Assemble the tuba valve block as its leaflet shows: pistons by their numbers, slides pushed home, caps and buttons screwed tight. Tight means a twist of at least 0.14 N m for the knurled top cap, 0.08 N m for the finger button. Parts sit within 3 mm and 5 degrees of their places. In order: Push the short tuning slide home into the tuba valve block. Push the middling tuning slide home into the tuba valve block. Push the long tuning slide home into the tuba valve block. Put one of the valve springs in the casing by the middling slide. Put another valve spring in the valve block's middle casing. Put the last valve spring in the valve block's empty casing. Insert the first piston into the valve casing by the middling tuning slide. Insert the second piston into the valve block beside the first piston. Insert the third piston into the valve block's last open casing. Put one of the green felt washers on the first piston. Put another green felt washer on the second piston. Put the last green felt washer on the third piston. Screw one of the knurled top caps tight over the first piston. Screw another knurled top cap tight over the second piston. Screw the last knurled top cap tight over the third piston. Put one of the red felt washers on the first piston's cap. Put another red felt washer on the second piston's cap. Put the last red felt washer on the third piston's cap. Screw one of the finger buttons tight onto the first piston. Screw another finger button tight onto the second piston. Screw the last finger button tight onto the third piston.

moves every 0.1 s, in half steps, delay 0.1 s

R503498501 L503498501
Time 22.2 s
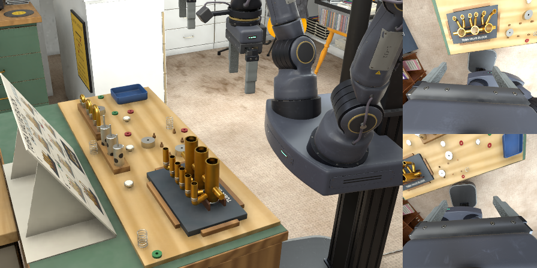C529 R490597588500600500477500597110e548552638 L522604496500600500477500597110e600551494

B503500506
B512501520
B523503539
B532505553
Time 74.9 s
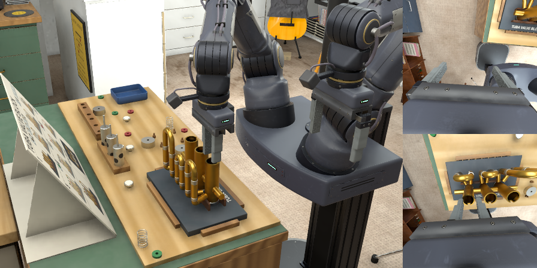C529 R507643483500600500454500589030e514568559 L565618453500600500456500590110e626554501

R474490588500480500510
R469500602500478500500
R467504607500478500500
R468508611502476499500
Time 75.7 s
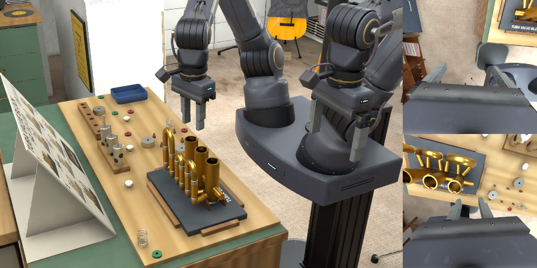C529 R495644521500600499430500571040e510555593 L565618453500600500456500590110e626554501

R470534603501478502500
R470534603503478501500
R470534605502478499500
R470534603500478500500
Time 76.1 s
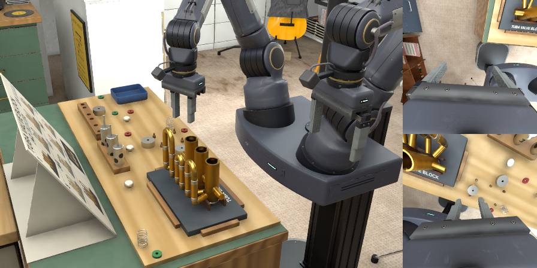C529 R488651544500600500419500558040e512554608 L565618453500600500456500590110e626554501

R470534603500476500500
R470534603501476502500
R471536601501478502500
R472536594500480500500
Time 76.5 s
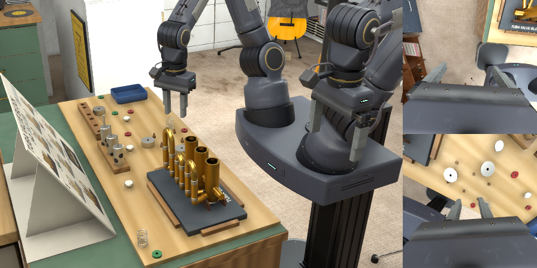C529 R481658565500600499410500544040e515553618 L565618453500600500456500590110e626554501

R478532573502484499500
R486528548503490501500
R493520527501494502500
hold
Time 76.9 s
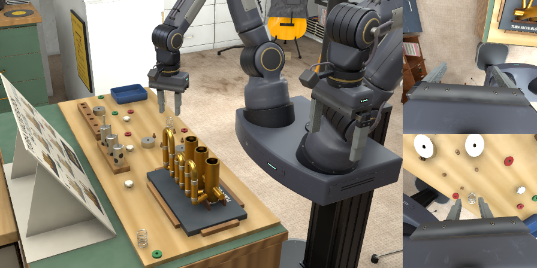C529 R476665580500600500406500533040e516554623 L565618453500600500456500590110e626554501

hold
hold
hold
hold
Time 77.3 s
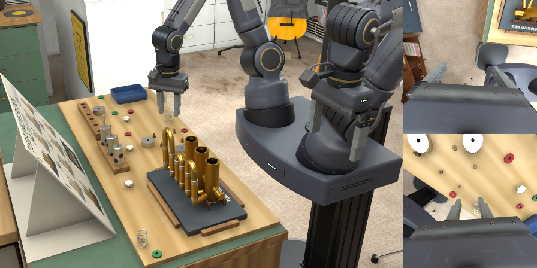C529 R476667582500600500405500532040e516554623 L565618453500600500456500590110e626554501

R500496515
R499494531
R497492547
R495494553
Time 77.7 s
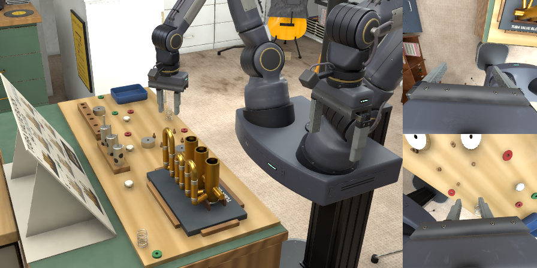C529 R476666584500600500405500532040e517554624 L565618453500600500456500590110e626554501

R497502543
R499508527
R499506513
R500502504
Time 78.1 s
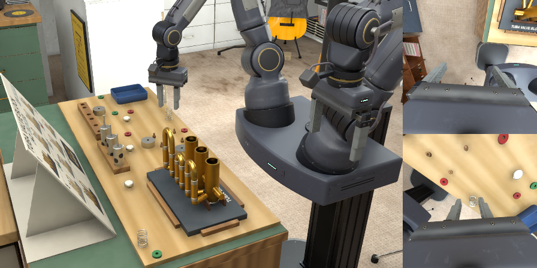C529 R475666593500600500405500532040e520553627 L565618453500600500456500590110e626554501

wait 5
R502500499
hold
hold
hold
R500500509
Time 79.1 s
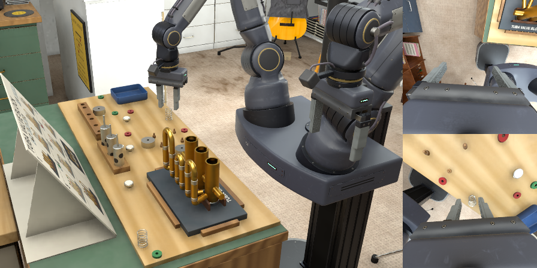C529 R475667593500600500405500532040e520553627 L565618453500600500456500590110e626554501

R499502518
R497512519
R499522513
R501524506
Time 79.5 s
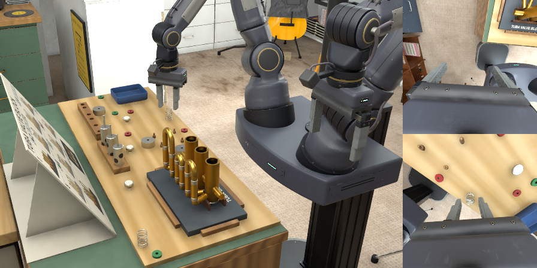C529 R474669596500600500405500532040e520553627 L565618453500600500456500590110e626554501

R501520502
R503512501
hold
hold
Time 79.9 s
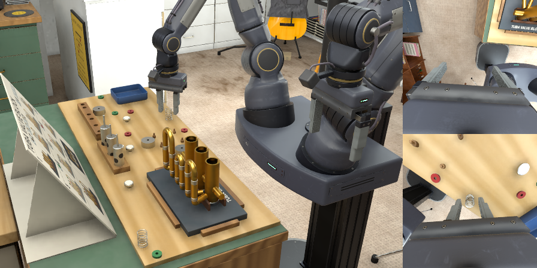C529 R475672597500600500405500532040e517555626 L565618453500600500456500590110e626554501

R500498500500500500479
hold
hold
hold
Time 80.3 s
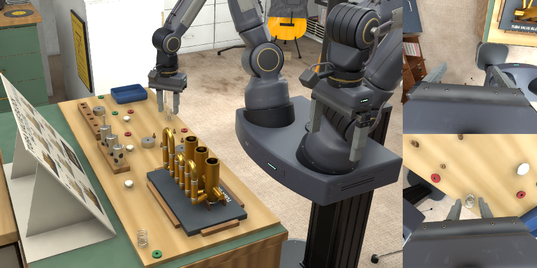C529 R474672596500600500405500532037e517555626 L565618453500600500456500590110e626554501

hold
hold
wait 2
R502482495
R506466484500504500500
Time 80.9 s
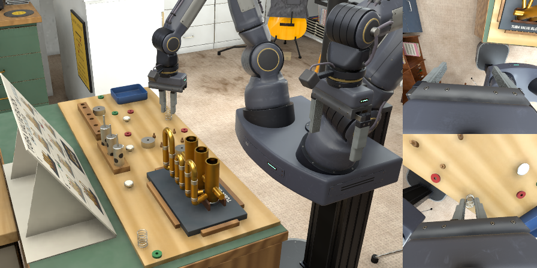C529 R474672596500600500405500532022e517555626 L565618453500600500456500590110e626554501

R511456460500508500500
R518456437500514500500
R522456418500518500500
R525462408500520500500
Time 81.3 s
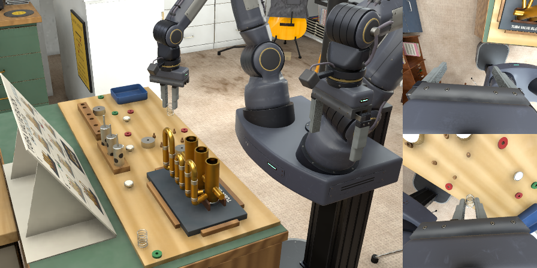C529 R477663586500600500408500539022e521553626 L565618453500600500456500590110e626554501

R525464403500520500500
R527464403499522498500
R527462403497522499500
R527464403498522501500
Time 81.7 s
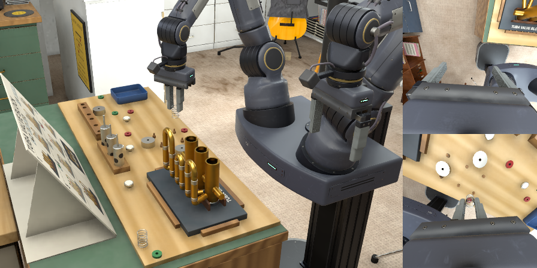C529 R482655566500600500415500553022e518553621 L565618453500600500456500590110e626554501

R527464403500522500500e472504458
R526464405500520500500
R526464405497522499500
R527462403497522499500
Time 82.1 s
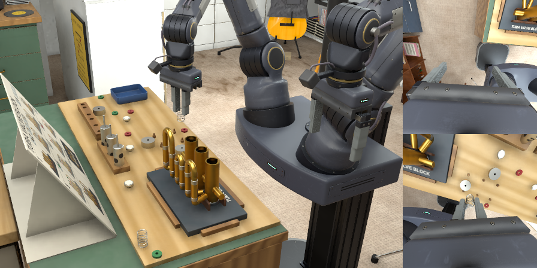C529 R487648546500600501424499565022e513553612 L565618453500600500456500590110e626554501

R527462403500522500500
R526464405500520500500
R527466403498522501500
R526468401498522501500
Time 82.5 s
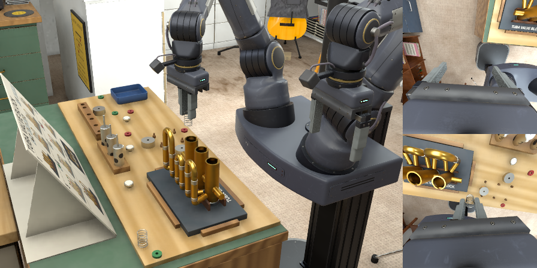C529 R493640525500600500436500577022e510555599 L565618453500600500456500590110e626554501

R527474403500522500500
R528480400500522500500
R524494412498520501500
R521504425498516501500
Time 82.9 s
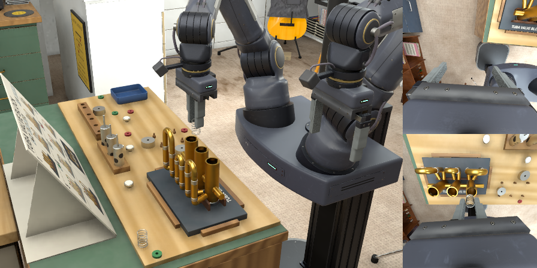C529 R498635504500600501449499586022e510558581 L565618453500600500456500590110e626554501

R515512450497510499500
R507516473497506499500
R504510489498504501500
hold
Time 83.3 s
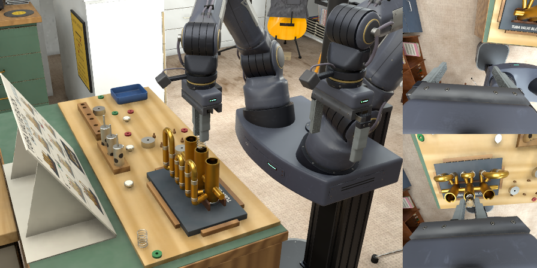C529 R501638494500600500455500590022e511562570 L565618453500600500456500590110e626554501

R501498502
hold
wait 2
R500498504
R501498506
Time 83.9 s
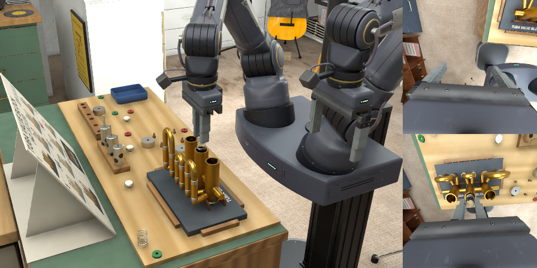C529 R501638494500600500456500590022e511563570 L565618453500600500456500590110e626554501

hold
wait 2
R502500504
R502504504
R502506504
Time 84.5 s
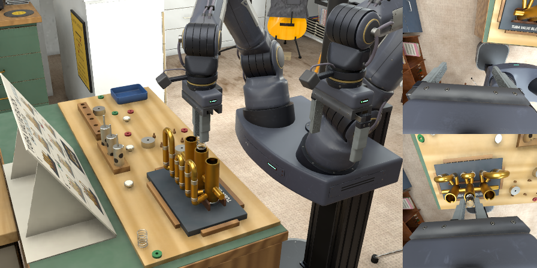C529 R501638494500600500456500590022e511563570 L565618453500600500456500590110e626554501

R502506504
hold
R501502502
R501504502
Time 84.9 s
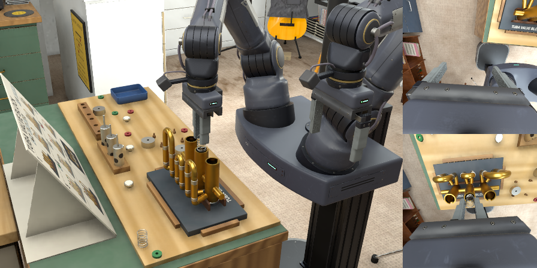C529 R501640494500600500456500590022e511563570 L565618453500600500456500590110e626554501

R502504504
R502504504
R502504504
R501506502
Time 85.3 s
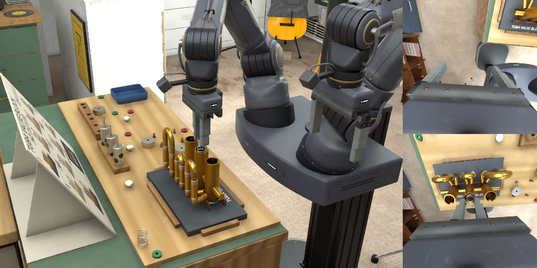C529 R501641494500600500456500590022e511563570 L565618453500600500456500590110e626554501

R501508502
R502508504
R502508504
R502506504
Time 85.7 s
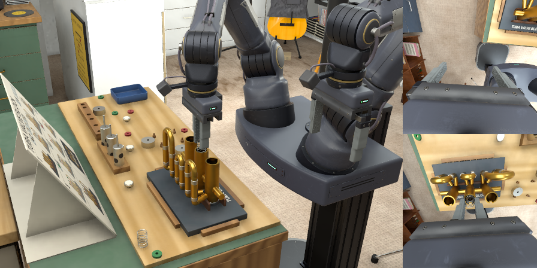C529 R501643494500600500456500590022e510563569 L565618453500600500456500590110e626554501

R502506504
R502506504
R501506502
hold
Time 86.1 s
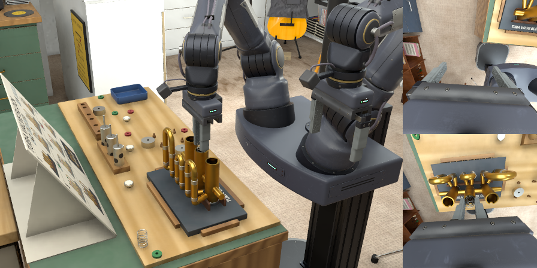C529 R501644494500600500456500590022e510564569 L565618453500600500456500590110e626554501

hold
R502498504
hold
hold
R501498502500500500508 L483504501
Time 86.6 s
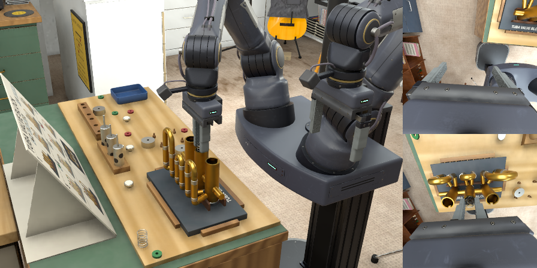C529 R501645494500600500456500590022e510564569 L565618453500600500456500590110e626554501

R500496504 L461510502
R498484514 L432518500
R495472528 L412522500500500500460
R490468555 L401526498500500500460
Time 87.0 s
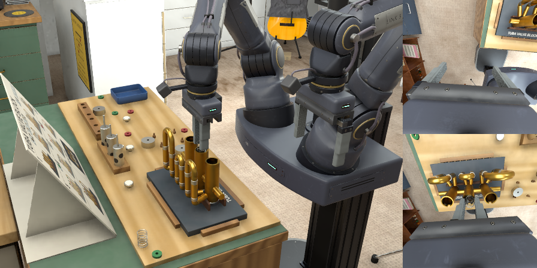C529 R501643495500600500456500590025e510563570 L555621452500600500456500590110e620553497

R481472581 L397528500498500501460
R477478600 L394528499499500503460
R478482606 L396528498499500503460
R477484609 L395528496498500501464
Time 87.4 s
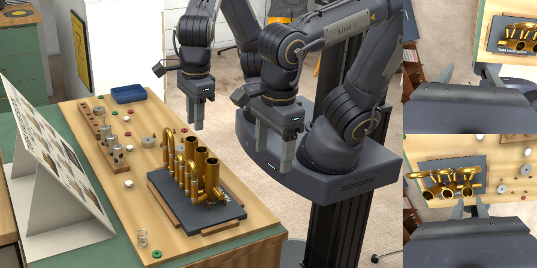C529 R496638512500600500456500590030e511557584 L533627451500600500456500590069e603551488

R476486607 L398528497
R477486609 L398528497
R477484611 L398530497
R477484609 L401538498
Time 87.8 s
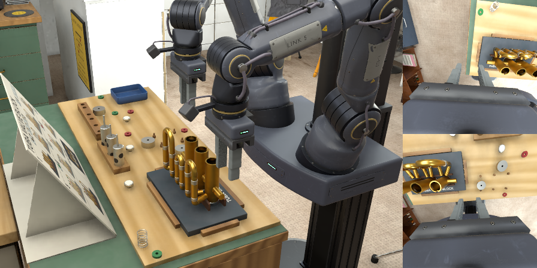C529 R491635535500600499456500590030e515552603 L511634450501600500456500590040e583553481

R476486607 L409548497
R477484609 L413562497
R478484606 L420568497
R478484606 L421570496
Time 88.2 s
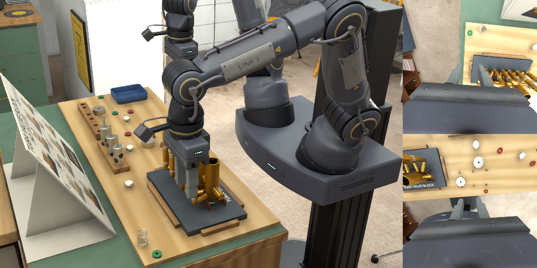C529 R486632557500600499456500590030e524551620 L491645450501600500456500590040e563561477

R477486605 L426570496
R479486599 L433568497
R481488590 L442564498
R486490567 L459550496
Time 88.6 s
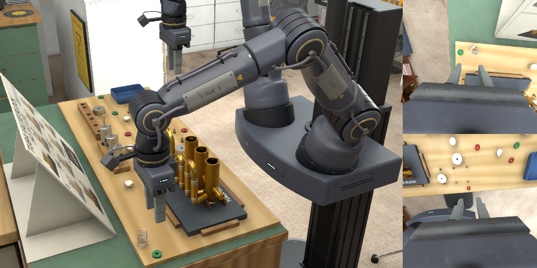C529 R481629578500600499456501590030e534551631 L476660449501600500456500590040e546572474

R492494545 L477534497
R496496521 L491514500
L500504500501500502500
L502498499
